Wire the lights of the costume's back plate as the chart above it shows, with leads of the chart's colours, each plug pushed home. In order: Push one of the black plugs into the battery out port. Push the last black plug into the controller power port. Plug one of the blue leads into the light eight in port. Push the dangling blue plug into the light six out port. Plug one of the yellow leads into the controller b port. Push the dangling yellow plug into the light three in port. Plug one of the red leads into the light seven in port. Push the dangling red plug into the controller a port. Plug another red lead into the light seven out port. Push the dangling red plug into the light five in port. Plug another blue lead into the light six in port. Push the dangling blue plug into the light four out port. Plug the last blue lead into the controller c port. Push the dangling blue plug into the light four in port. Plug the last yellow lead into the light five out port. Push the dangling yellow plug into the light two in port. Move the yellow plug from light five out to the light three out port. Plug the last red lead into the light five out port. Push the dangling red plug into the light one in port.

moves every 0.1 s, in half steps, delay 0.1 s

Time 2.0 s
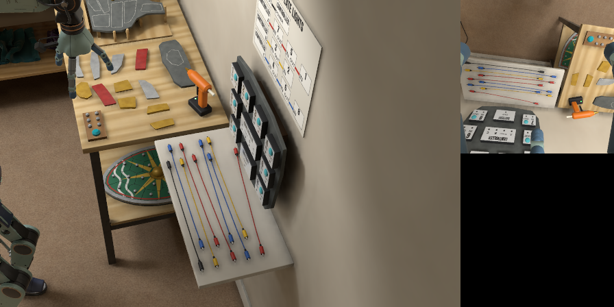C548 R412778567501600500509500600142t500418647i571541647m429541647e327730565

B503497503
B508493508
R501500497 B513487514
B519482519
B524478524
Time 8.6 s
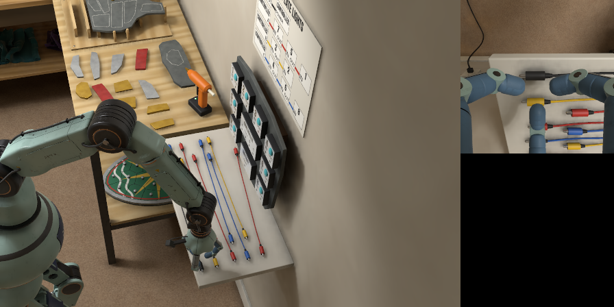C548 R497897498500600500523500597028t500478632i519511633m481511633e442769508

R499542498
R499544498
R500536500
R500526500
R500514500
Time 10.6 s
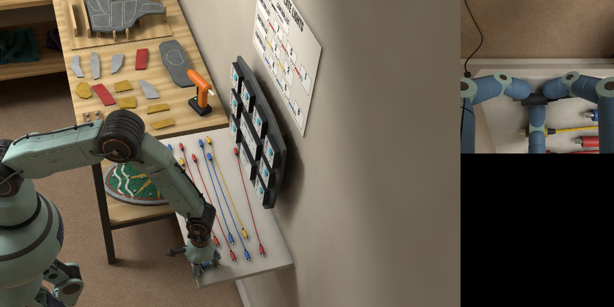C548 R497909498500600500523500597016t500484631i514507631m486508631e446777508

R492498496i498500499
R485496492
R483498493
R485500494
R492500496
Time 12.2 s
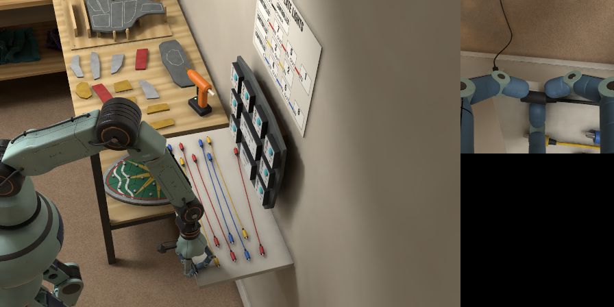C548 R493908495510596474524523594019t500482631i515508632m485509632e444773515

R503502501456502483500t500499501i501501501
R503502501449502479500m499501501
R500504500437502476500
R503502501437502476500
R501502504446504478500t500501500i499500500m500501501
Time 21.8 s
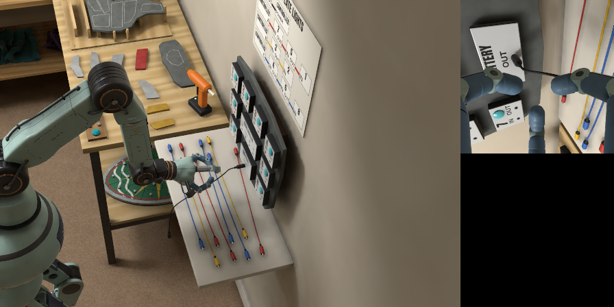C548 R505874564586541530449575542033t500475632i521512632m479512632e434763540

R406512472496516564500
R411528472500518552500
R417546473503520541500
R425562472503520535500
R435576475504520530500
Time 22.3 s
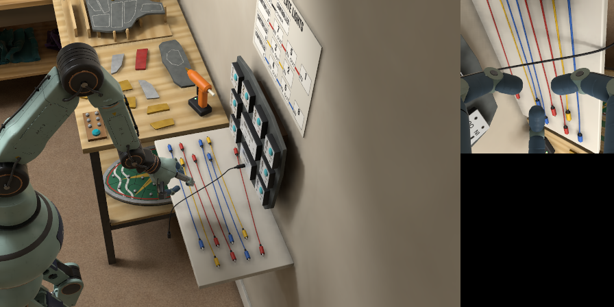C548 R480881556558579519425542551033t500475632i521512632m479512632e421749536

R449588479504522524500
R460596482503522522500
R475598487502520518500
R483602493503516516500
R491604497501510510500
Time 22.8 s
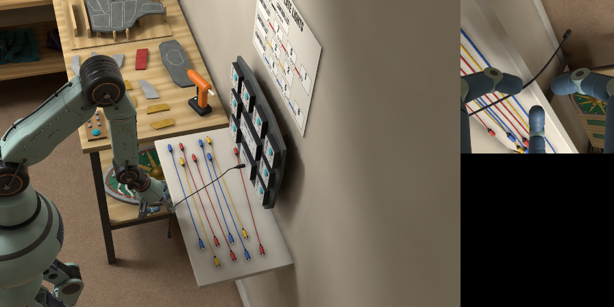C548 R467906551542590512429524567033t500475632i521512632m479512632e434763540

R497598499
R500590500
R503570501
R504554501
R504538501
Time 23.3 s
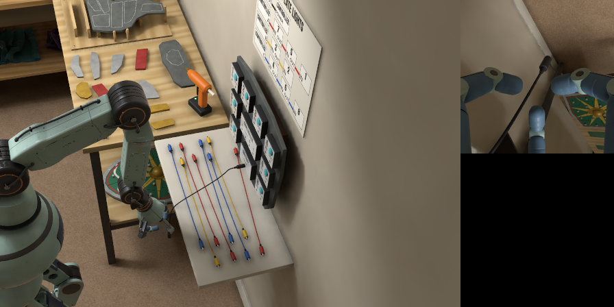C548 R466931550538592511431520570033t500475632i521512632m479512632e447787545

R502520499
R500506500
hold
R500500500
R500502500
R504514505501500497500
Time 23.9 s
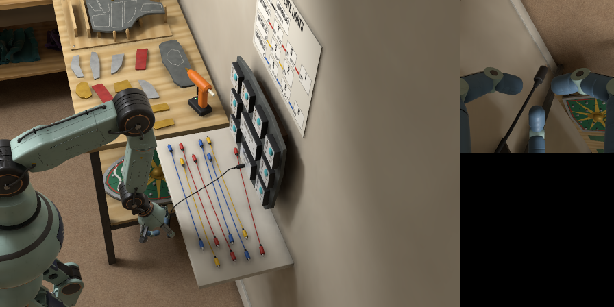C548 R467936550539592511431521570033t500475632i521512632m479512632e449793545

R509528510504498492500
R515538512503498491500
R514538510503500491500
R513530506
R509522503
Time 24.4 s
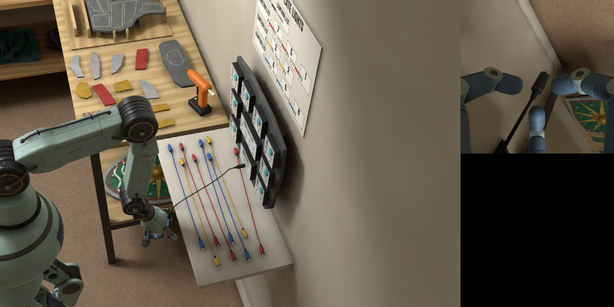C548 R470944553544589513432523570033t500475632i521512632m479512632e451802547

R507512502
R503504501
R500500500
Rt500506500i496498500m504498500
hold
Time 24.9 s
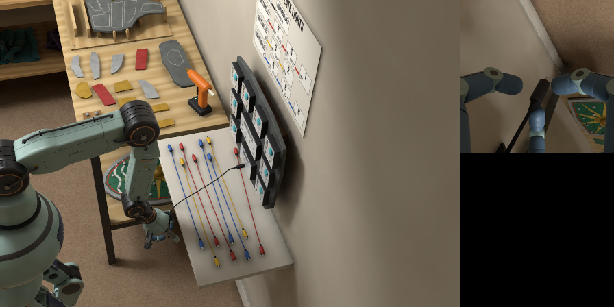C548 R471947553544589514432523570033t500475632i521512632m479512632e451805547

Rm504498500
Rt500503500i496498500m504498500
Rt500503500i496498500m504498500
Rm504498500
Rt500503500i496498500m504498500
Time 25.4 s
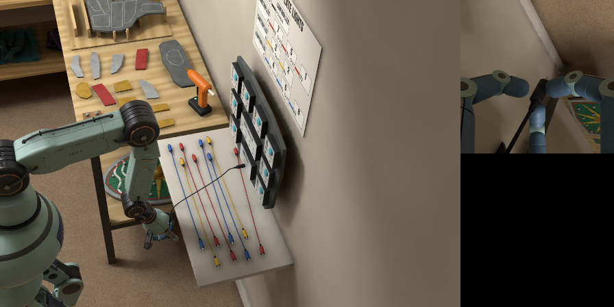C548 R471947553544589514432523570019t500483632i515509632m485509632e451805547

Rt500504500i496498500m504498500
Rt500504500i496498500m504498500
Rt500504500i496498500m504498500
Rt500500499i499499500m501499500
Rt500506496i491495493m509495493
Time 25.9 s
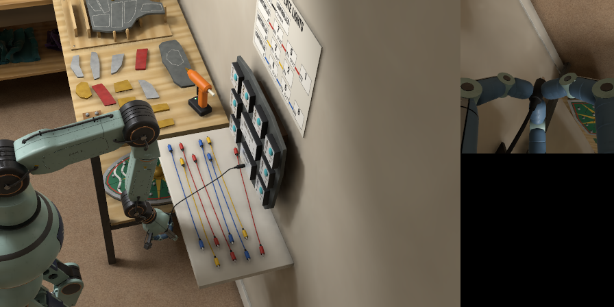C548 R471947553544589514432523570011t500487633i511507633m488507633e451805547

Rt500512491i484490485m517490485
Rt500516488i479488479m521488479
Ri480488481m520488482
Rm519488482
hold
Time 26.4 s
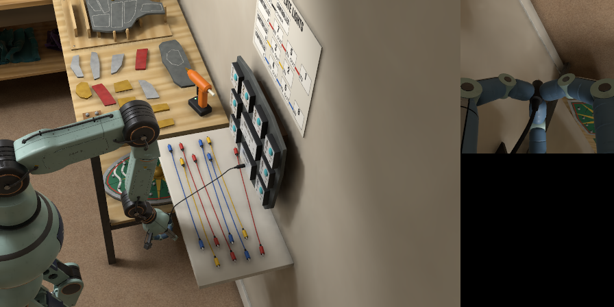C548 R471947553544589514432523570007t500488631i510506632m490506631e451805547

hold
R491478497
R484452495
R482428496
R484410495
R491400497
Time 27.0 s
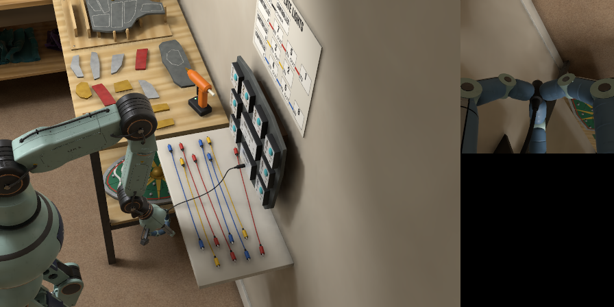C548 R469937552545588514432523570007t500488631i510506632m490506631e449796547

R497396499503504501500
R500398500511520503500
R503396501518536503500
R505406503525548505500
R510414505531556505500
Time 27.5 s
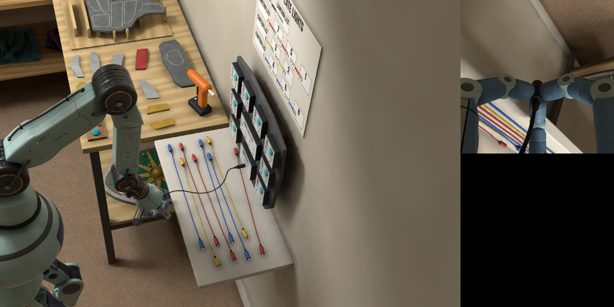C548 R467909552546588514443517580007t500488631i510506632m490506631e437768542

R517420507534560501500
R520422510535558499500i480488480
R523422513539558498500
R526422515540558495500
R526424515540556495500
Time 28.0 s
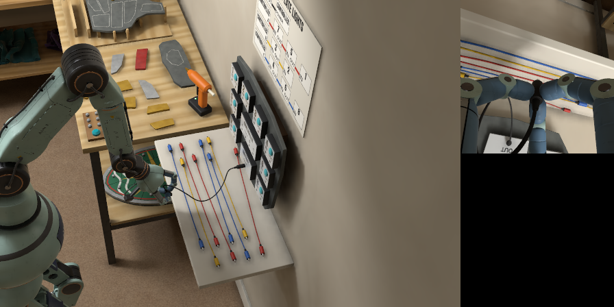C548 R472886554553584516493486599007t500488631i510506632m490506631e421750537

R526424515544554494500
R524428515546550493500
R525426517549548490500
R524428515551546488500i480488479m518487483
R524428515552544485500
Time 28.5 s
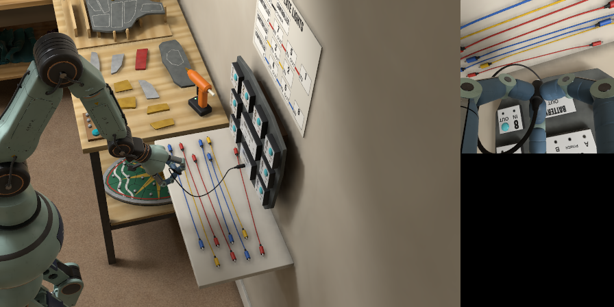C548 R478866559566573520536446576007t500488631i510506632m490506631e408740534

R529436518551540483500
R538442519553536482500
R549454520556534479500
R557464521558534479500
R562480522558530479500
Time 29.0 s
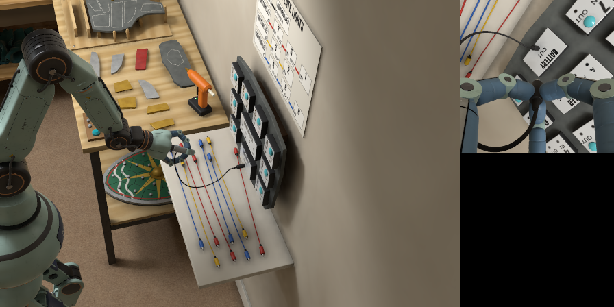C548 R488848564584549524545413522007t500488631i510506632m490506631e404738534

R569490524560526476500
R573500522559522474500
R573504522556518473500
R570504521541512476500
R565504519525508481500
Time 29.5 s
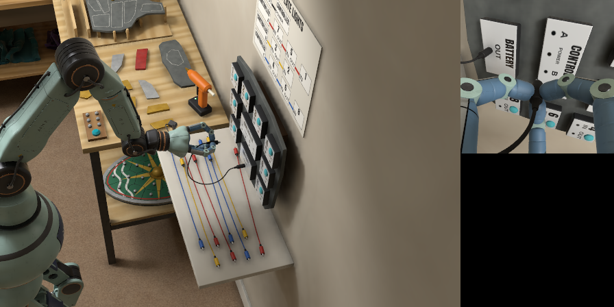C548 R507844570596518521525410464007t500488631i510506632m490506631e421751543

R551502515513504489500
R537502511
R521500506
hold
hold
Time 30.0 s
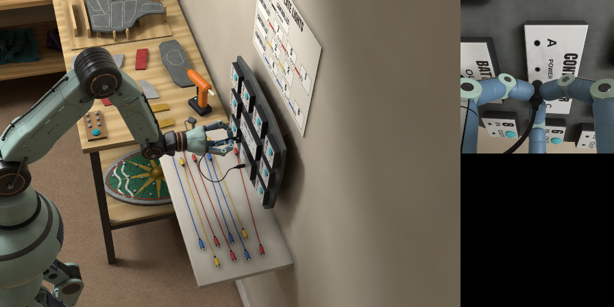C548 R520844574598507519516414452007t500488631i510506632m490506631e429760546

hold
hold
R511502501499498498500
R520504504501494496500
R521504506
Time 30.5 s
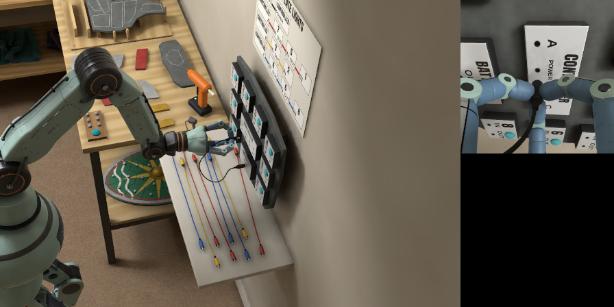C548 R521844574598507520516414452007t500488631i510506632m490506631e429761546

R516502505
R515498506
R515500506
R518500504
R520500504
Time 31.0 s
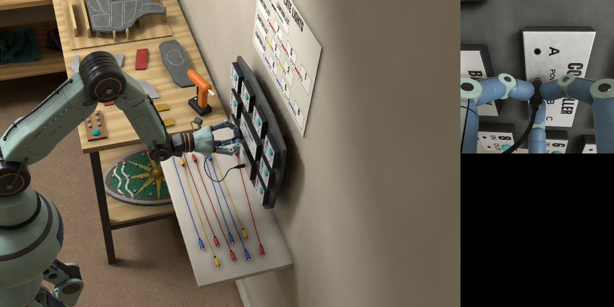C548 R525844575597505522515414452007t500488631i510506632m490506631e431763546

R523500505
R525500506t500514491i480488479m518487484
hold
Rt500515489i481488482m520489482
hold
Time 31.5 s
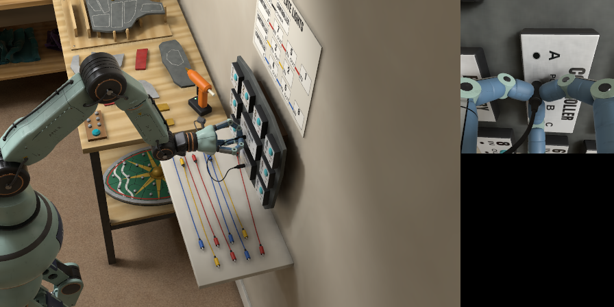C548 R527844576597505522516414452008t500487631i510506631m489505631e432764546

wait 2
R509500501t500510493i487492489m514492489
R504500501t500502499i496498498m504498498
R502500499t500498500i501501500m499501500
R499502498t500496500i503502500m497502500
R495500497t500494500i506504500m494503500
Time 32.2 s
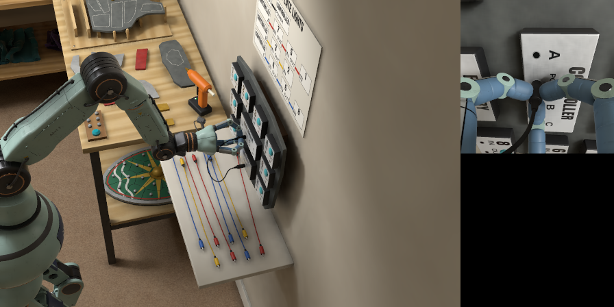C548 R527844576597505522515414452010t500486631i510506631m489506631e432763546

R488500496t500493501i507504501m493504501
R475500494t500497501m495503501
R463500491t500497501i505502501m496503501
R451498487499500503500t500498501m498502501
R435500481494498508500
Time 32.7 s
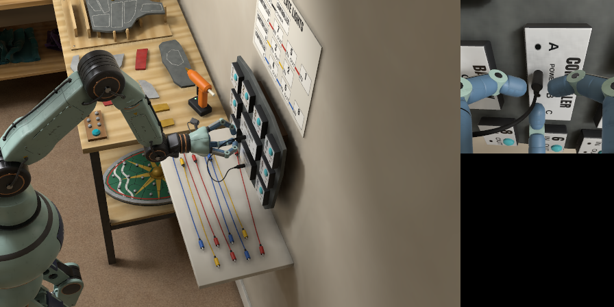C548 R521844574597506522516414452026t500479632i518510632m482510632e430762546

R418498474483494518500
R408498471472490530500
R401500469464486537500
R399506474460480538500
R405514491462474538500
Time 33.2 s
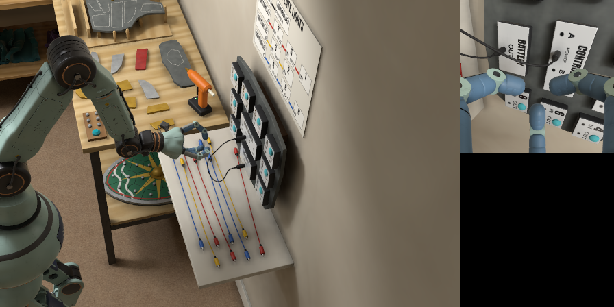C548 R497845567591533526539411475028t500477632i519511632m481511632e415746539

R411524512461470536500
R423534540461462536500
R435542564461456536500
R451544575463454533500
R459546581464452531500
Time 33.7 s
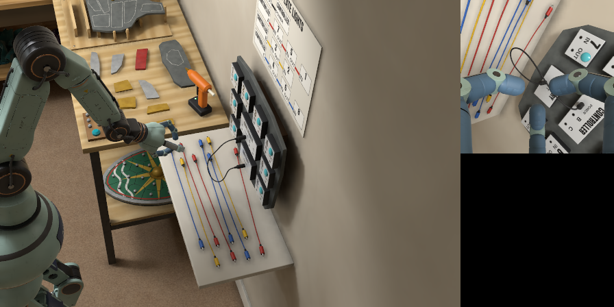C548 R475855576565569533565428523028t500477632i519511632m481511632e399736533

R463546586463450529500
R466546589461446528500
R467548591463446527500
R467550591464448526500
R469556590464446526500
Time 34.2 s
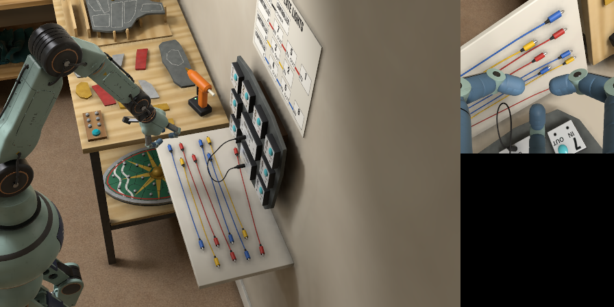C548 R465868598529592526556461573028t500477632i519511632m481511632e405742545

R479562585464448526500
R498570570468454523500
R514578554471464520500
R525572532481480513500
R528562514491492505500
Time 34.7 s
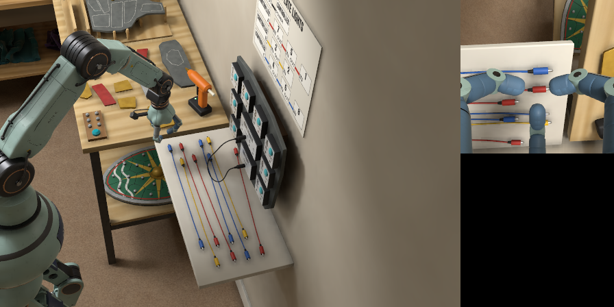C548 R462887616502600502525497597028t500477632i519511632m481511632e418763567

R522550503496498501500
R513536502
R505520503
hold
hold
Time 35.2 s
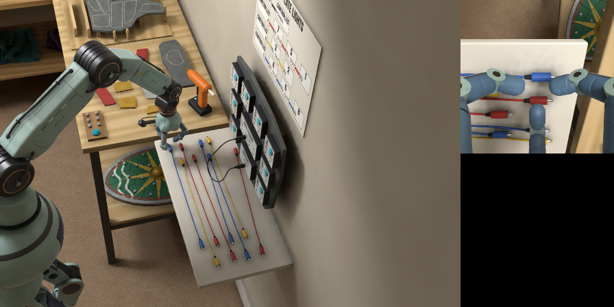C548 R466897618501600500523500597028t500477632i519511632m481511632e423775572

hold
R500514500
R501530502501500502500
R501540502
R501538504
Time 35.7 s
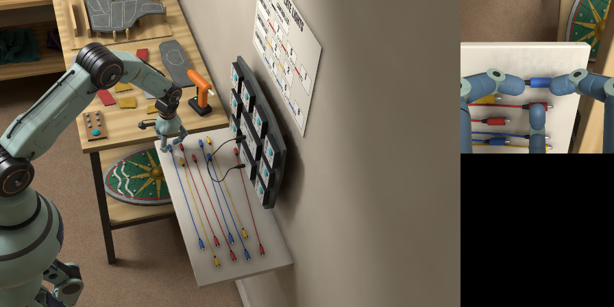C548 R466901618500600500523500597028t500477632i519511632m481511632e424777573

R501532502502502499500
R500522500
R499512498
hold
Rm499500501
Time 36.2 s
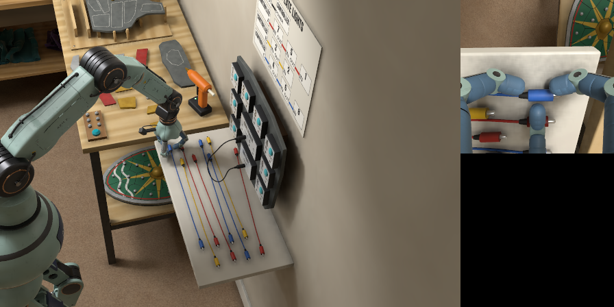C548 R467907618501600501524499597028t500477632i519511632m481511632e426781575

Rt500506500i496498500m503498501
hold
hold
Rt500504500i496498500m504498500
Rt500503500i496498500m503498500
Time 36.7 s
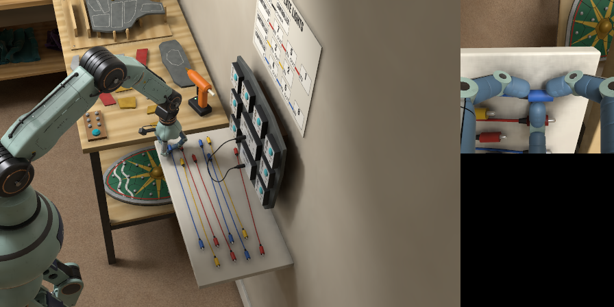C548 R467907618501600501524499597019t500483632i516509632m485509632e426781575

Rt500503500i496498500m503498501
Rt500499500i499500500m499500501
Rt500501499i497499498m502499499
Rt500502498i496499497m504498497
hold
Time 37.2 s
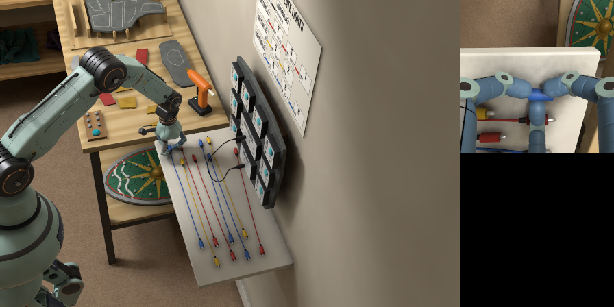C548 R467907618501600501524499597015t500485632i514507633m487508632e426781575

hold
R486498496
R470494493
R464498493m503498498
R466504492500498500500t500500499i497501499m502498499
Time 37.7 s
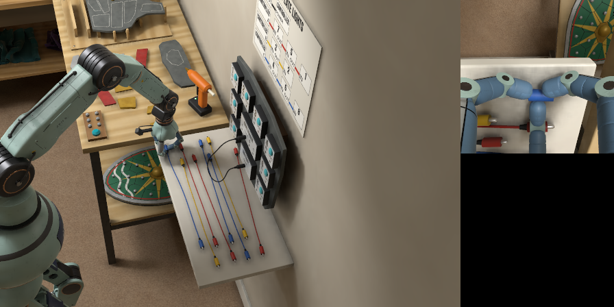C548 R462907617500600501523499597014t500486632i514506632m487508632e425779575

R473506494
R482506496
R489506497i497502499
Rt500501501i497501499m504498498
Rt500500501i498501499m503498498
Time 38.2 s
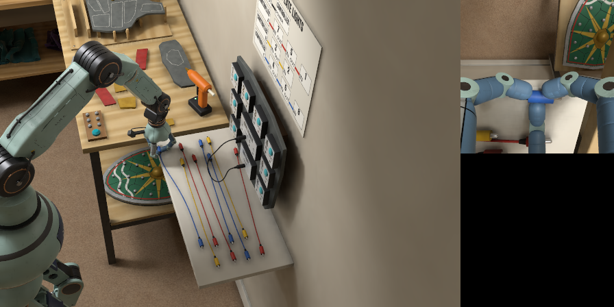C548 R457908616500600501523499597014t500485631i513507632m486508632e423777575

Rm504498498
Rt500501500i497500499
hold
R498502501m503498498
R497502499508500504500t500500499i499500500m501499500
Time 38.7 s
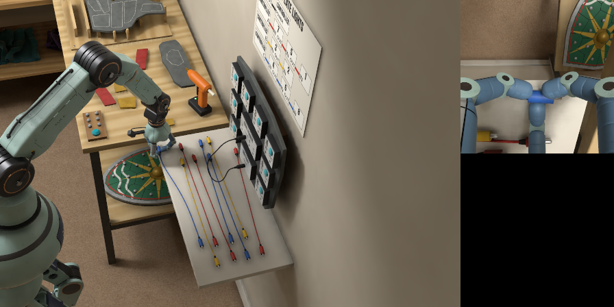C548 R457908616500600501523499597013t500486631i513507632m486508632e423777575

R497502499516500505500t500499500i501501500m499500500
R499502498528500508500t500496500i503502500m497502500
R501502497537500511500
R501502497544500511500
R502502499546500512500
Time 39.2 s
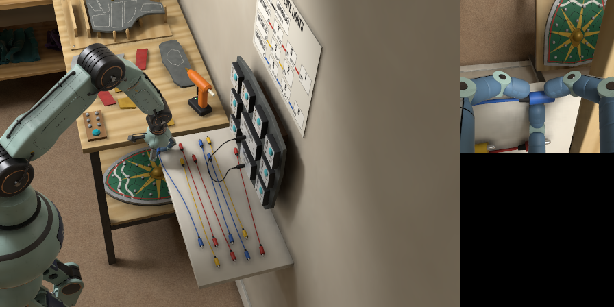C548 R456908616493597524523479595019t500482631i515508632m484509632e426775570

R504500499544500511500t500499501m500500501
R502500499546500512500i501501501
R502502499555500513500
R503502501564500517500
R504502501564500517500
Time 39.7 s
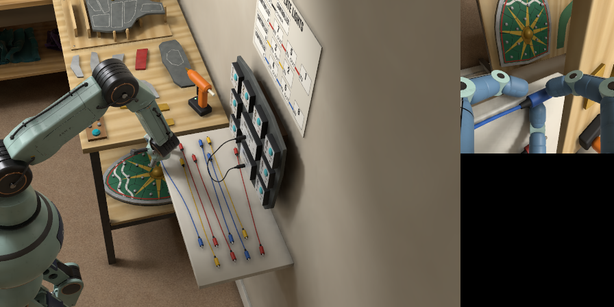C548 R456908617482576563528442577021t500481632i516509633m484510632e436780560

R504502501555498513500t500504500i497498500m502498501
R502500499534500508500t500505500i495498500m504497500
R500500500516500503500i495497500
Rt500504500i495497500m504497500
R500500500t500504500i495497500m504498500
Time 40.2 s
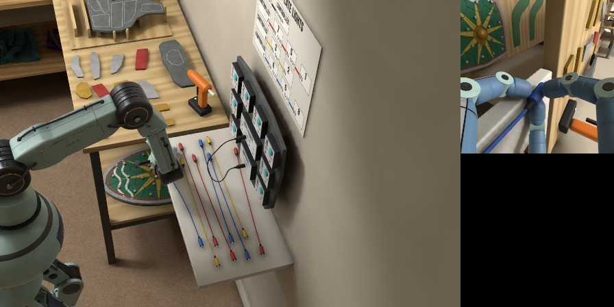C548 R456907618477550584533423555013t500485633i512507633m487507633e446794553

Rt500500499i498499498m502499499
Rt500502497i495497495m504498496
Rm504497496
Rt500502499i497498497m502499498
hold
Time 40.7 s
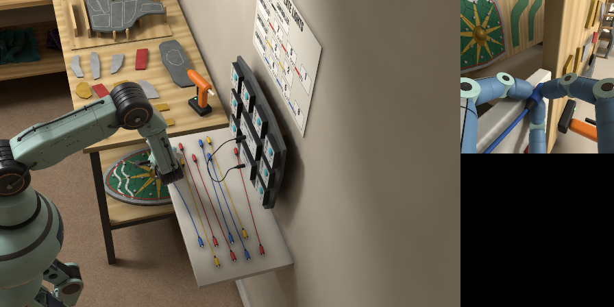C548 R456907618476549584533423555011t500486632i512507632m488507632e446794553

hold
R504476494t500503498i495497497m504498497
R508448485498500501500t500507495i490494493m510494493
R506426467494498502500t500511492i486492489m514491488
R504416448491496505500t500511492i486492489m515491488
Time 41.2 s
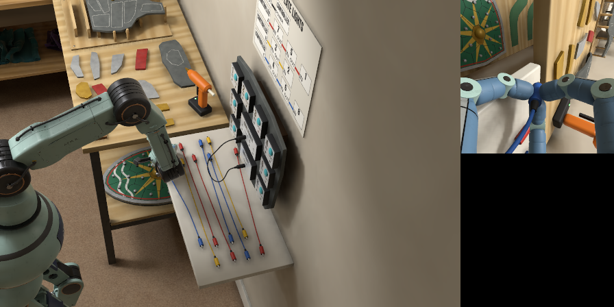C548 R457900616476550583533424556008t500487631i510505631m489506631e445789552

R503414438484490508500t500512492i484491487m517490486
R502412434475484508500t500513490i482490484m519489483
R501412432466482507500t500514490i481489483m520488482
R503412432458484506500
R503414432454492500500
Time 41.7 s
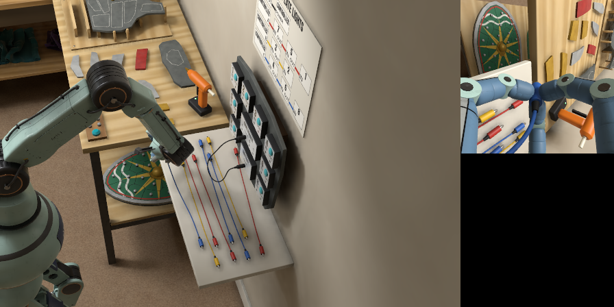C548 R457877598466566567530440574007t500488631i509505631m489506631e436766541

R501416432454498496500
R500414430456506494500
R500416430460514492500
R500416429465524490500
R501420426469530489500
